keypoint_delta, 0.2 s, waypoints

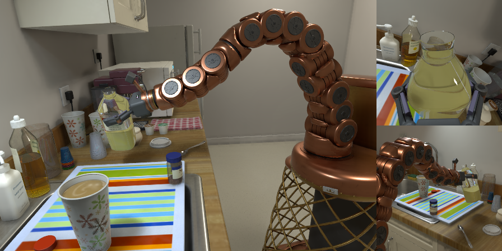R -259 200 754, -96 26 9, -2 -38 92, 83. Camera 411, -2 32 95, 100 5 0

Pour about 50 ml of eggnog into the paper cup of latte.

R505499448500507522500481498
